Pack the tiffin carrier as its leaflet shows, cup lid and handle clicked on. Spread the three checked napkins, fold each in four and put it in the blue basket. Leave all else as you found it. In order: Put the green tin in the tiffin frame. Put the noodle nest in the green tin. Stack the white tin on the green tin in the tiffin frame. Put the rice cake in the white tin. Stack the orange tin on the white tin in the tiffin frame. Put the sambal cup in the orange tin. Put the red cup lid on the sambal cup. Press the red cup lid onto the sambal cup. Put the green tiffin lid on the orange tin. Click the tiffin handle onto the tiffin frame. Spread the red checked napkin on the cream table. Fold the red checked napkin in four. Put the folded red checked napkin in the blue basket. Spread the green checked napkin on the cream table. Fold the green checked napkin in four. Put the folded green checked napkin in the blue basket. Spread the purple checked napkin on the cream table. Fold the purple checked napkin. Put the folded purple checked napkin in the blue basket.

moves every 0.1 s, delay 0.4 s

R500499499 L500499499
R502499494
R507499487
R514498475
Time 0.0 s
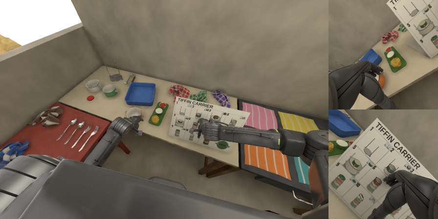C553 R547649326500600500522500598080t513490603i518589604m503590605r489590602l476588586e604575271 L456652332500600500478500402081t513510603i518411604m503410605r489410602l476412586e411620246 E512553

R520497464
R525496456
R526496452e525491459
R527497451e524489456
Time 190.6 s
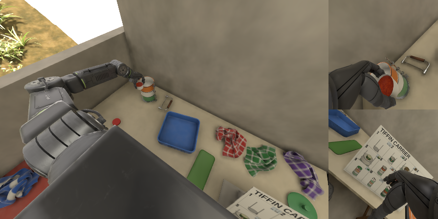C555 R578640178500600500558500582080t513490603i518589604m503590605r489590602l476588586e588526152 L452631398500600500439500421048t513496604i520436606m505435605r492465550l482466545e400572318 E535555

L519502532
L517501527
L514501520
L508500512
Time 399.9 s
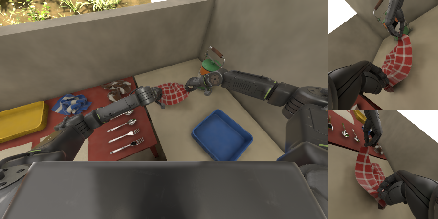C560 R535635360496599510414492551000t513539602i520546604m504546604r492536547l482535543e601568291 L486635345497599510463508408000t515454599i520455604m504456603r491464547l482465543e410601287 E500560

R505510484 L505511483497501499500
R502506489498499499500
hold
R500500497499500500500
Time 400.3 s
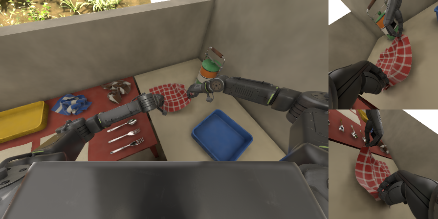C560 R538641352498600505413496549000t513539602i520546604m504546605r492536547l482535543e603569288 L489641336499600504461503408000t515454599i520455604m504456603r491464547l482465543e410603284 E500560

R500499499
hold
hold
hold
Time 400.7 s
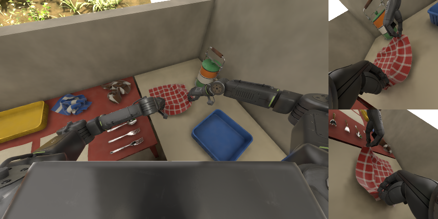C560 R538642350499600503413497548000t513539602i520546604m504546605r492536547l482535543e604569287 L490642334499600503460502408000t515454599i520455604m504456603r491464547l482465543e410604284 E500560

R500501497 L500501496
R501503494500499500500 L501503493500501500500
R503506490 L502506489499502499500
R504507487499498499500 L503508487
R505508486499498499500 L503509485499502499500
R505509485499498499500 L503509484499502500500
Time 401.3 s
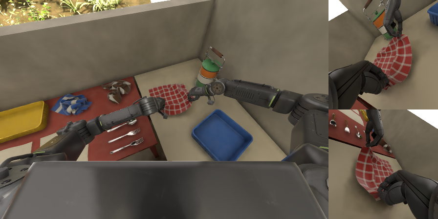C560 R538643350499600503413498549000t513539602i520546604m504546605r492536547l482535543e604569287 L490642334499600503460502408000t515454599i520455604m504456603r491464547l482465543e411604283 E500560

R505510485499498500500 L503510484499502500500
R505510485499498500500 L504510485498502499500
R505510486499498499500 L504510485
R504511486 L504511485499502499500
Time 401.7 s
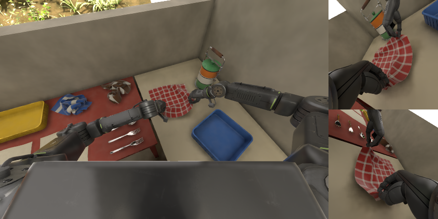C560 R540645346499600502412499547000t513539602i520546604m504546605r492536547l482535543e605570285 L491645330500600502458502409000t515454599i520455604m504456603r491464547l482465543e410606281 E500560

R504512487 L503512486
R503513487 L503513487
R503513489 L503514489
R502514490 L502515491
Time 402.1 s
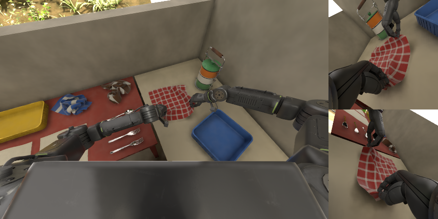C560 R542649342500600501411499545000t513539602i520546604m504546605r492536547l482535543e607571283 L493649325500600500456500410000t515454599i520455604m504456603r491464547l482465543e410608278 E500560

R501515494e497505502 L501516494
R500516497e495506504 L500516497
R499514500 L499514499
R499511500 L499511500
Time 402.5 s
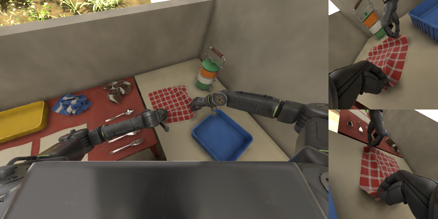C560 R543653338500600501410500545000t513539602i520546604m504546605r492536547l482535543e607573281 L494653321500600500455500411000t515454599i520455604m504456603r491464547l482465543e411610276 E500560

R499507500 L499507500
hold
hold
R499499499
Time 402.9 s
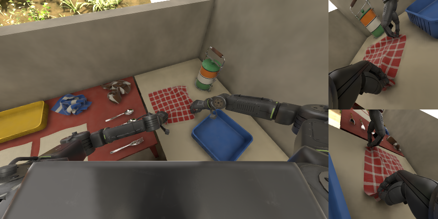C560 R543658337500600500410500545000t513539602i520546604m504546605r492536547l482535543e606575282 L494658320500600500455500411000t515454599i520455604m504456603r491464547l482465543e411611274 E500560

L499500499
hold
hold
hold
R499499500 L499500499
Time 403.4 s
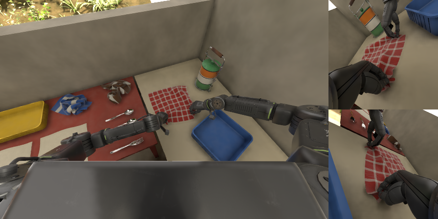C560 R543660337500600500410500545000t513539602i520546604m504546605r492536547l482535543e606575282 L494660321500600500455500411000t515454599i520455604m504456603r491464547l482465543e412611274 E500560

R499499501
hold
L499500499
hold
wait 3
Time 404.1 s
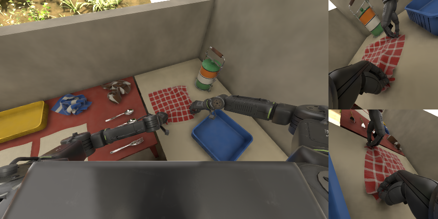C560 R543660338500600500410500545000t513539602i520546604m504546605r492536547l482535543e605575282 L494660321500600500455500411000t515454599i520455604m504456603r491464547l482465543e412611274 E500560

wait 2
R499501499 L499501499
R499503499 L499503499t504475481
Rt502510496i498494498m501494497r500500501l500500501 Lt502483489i497513494m500512493r500500501l500500501
Rt501497500i499501500m501501499r500499503l501498505 Lt500502500i499502499m500501499r500502503l500501502
Rt500489502i500505501m501505501r500498507l500499505 Lt498518505i499494501m501493502r500502507l501502506
Rt500487503i500505501m500506501l501498505 Lt498525508i499488503m501486505l500501504
Rt499488502l500499503
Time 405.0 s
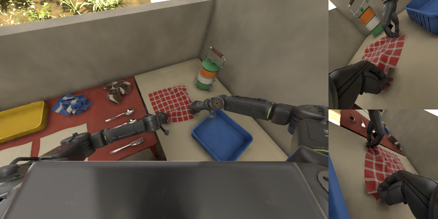C560 R543660338500600501411500545000t513539602i520546604m504546604r492536547l482535543e605576282 L494660320500600500455500411000t515453599i521456604m504456603r491464548l482465543e412611274 E500560

Rt500495501m500502500r500500502l500499502 Lr500500502l500500501
Rt500498500i500502500r500500502 Ll500500501
Rt500498500i500504500m500502500 Lt499521507i501493502m501491503
R501500498t500496500i500505500m500503500 L499500498t499523507i501491502m501489503l500500501
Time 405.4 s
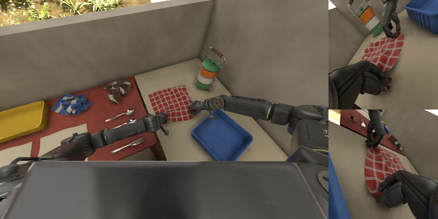C560 R543661338500600500410500545010t513528604i520551605m505551605r492534554l482533549e605576282 L494661320500600500455500411000t513453597i520455603m504456602r492466554l482466548e412611274 E500560

R502499497i500505500 L498500497t499515505i500495501m501494502
R503499497t500493500i500507500m500504500 L498500495t500509501i499492500m500492501l501501501
R504500497i500505500 L497500495t500504500m500495501
R504500497t500495500i500504500m500506500 L497500495t500507500i499490500m500490501
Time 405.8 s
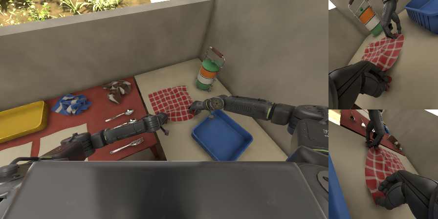C560 R543661338500600500410500545015t513525604i520554605m505553605r492534556l482533550e605576282 L494661320501600500455500411009t512470603i520449605m505449604r492466555l481466549e412611274 E500560

R504499497t500498500i500501500m500503500 L497500495t500503501i499494501m500494501e497498501
R504499497t500495500i500504500m500506500 L497500495t500507500i499491500m500489500
R503499497t500497500i500503500m500503500 L497500495t500503500i500497500m500493500
R503500497t500494500i500505500m500506500 L497500495t500507500i501494500m500489500
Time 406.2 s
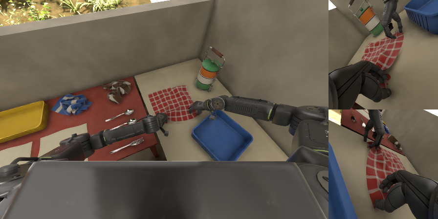C560 R545661337500600501410500545027t512519604i520560605m505558605r492534556l482533550e606575281 L493661319501600500455500411024t512478604i520441605m505442605r492466555l482467550e411611273 E500560

R503499497t500498500i500501500m500502500 L498500495t500504500i501497500m500493500
R504499497t500494500i500506500m500507500 L498500495t501507500i501493500m500490500
R504499497t500494500i500506500 L498500495
Rt500495500i500504500 L498500496
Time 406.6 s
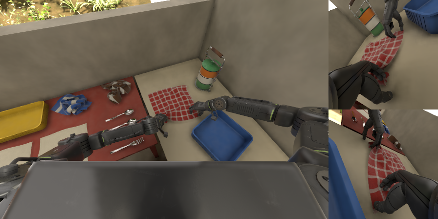C560 R546661336500600500411500545035t512515604i520564605m505563605r492534556l482533550e607575280 L492660318500600500455500411038t512484604i519433605m505433605r492466555l482467550e409611273 E500560

Rt500498500 Li500501500m500499500
R499496499 L499496499t500501500i500503500m500501500
R499491499 L499492499m500502501
R499485499 L499485499i500502500m500504501
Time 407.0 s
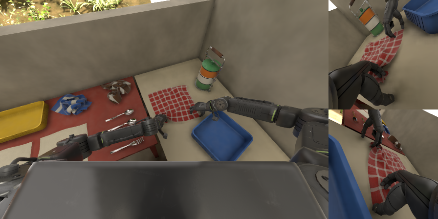C560 R547661336500600500410500545047t512509604i520570605m505569605r492534556l482533550e607575279 L492660316500600500455500411052t513490604i520427605m505424605r492466555l482467550e409611272 E500560

R499479499 L500480499m500505500
R499475499 L500475499m500504500
R500472500 L500472499
R499472499 L499472499
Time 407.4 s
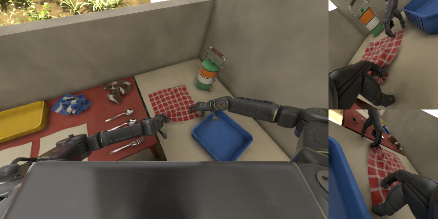C560 R547658335500600500411500545048t512509604i520570605m505570605r492534556l482533550e608574279 L492658316501600500455500411051t513491604i520430605m505426605r492466555l482467550e408610272 E500560

R499475499 L499475499
R499483499 L499483499
hold
hold
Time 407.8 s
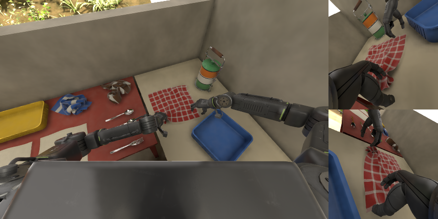C560 R547650336500600501410500545048t512509604i520570605m505570605r492534556l482533550e611570277 L492650316501600500455500411049t513491604i520430605m505430605r492466555l482467550e408609274 E500560

hold
hold
L500501501502499499500
L501503504505499498500
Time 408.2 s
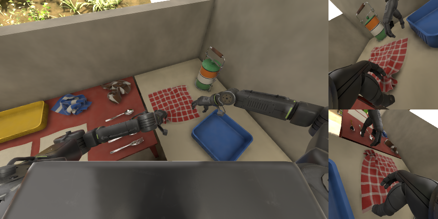C560 R547646336500600500410500545048t512509604i520570605m505570605r492534556l482533550e612568277 L492646316500600500455500411049t513491604i520430605m505430605r492466555l482467550e408608275 E500560

L503505508509498496500
L504507510512497495500e500503493
L504508512514497494500e501505491
L504508512514497494500
L504509513514497494500
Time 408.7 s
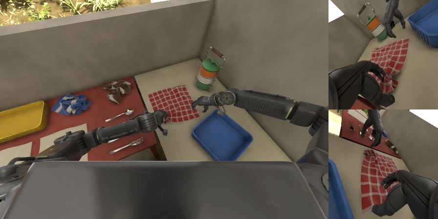C560 R547646336500600500410500545048t512509604i520570605m505570605r492534556l482533550e612568277 L492646318502600505456505410049t513491604i520430605m505430605r492466555l482467550e408609274 E500560

L505508513515496494500
L505509513515496494500
L505509512514497494500
L503512508510498495500
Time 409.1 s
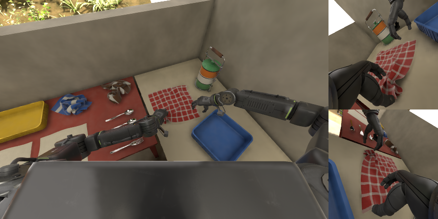C560 R547646336500600500410500545048t512509604i520570605m505570605r492534556l482533550e612568277 L494649323508598520461522411049t513491604i520430605m505430605r492466555l482467550e408611271 E500560

L502514504506499497500
R499499499 L500514500
L500511499
hold
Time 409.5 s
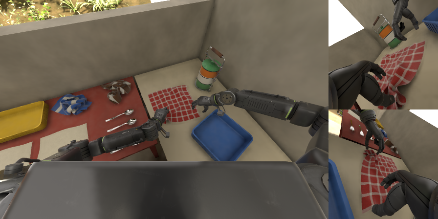C560 R547646336500600500410500545048t512509604i520570605m505570605r492534556l482533550e612568277 L496652328514593535466538414049t513491604i520430605m505430605r492466555l482467550e410614266 E500560

hold
hold
hold
L499501498
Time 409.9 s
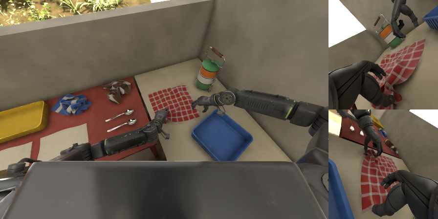C560 R547646336500600500410500545048t512509604i520570605m505570605r492534556l482533550e612568277 L496657328515592537467540415049t513491604i520430605m505430605r492466555l482467550e412616265 E500560

L498502496
L498503495
hold
L499502498
hold
L499500499
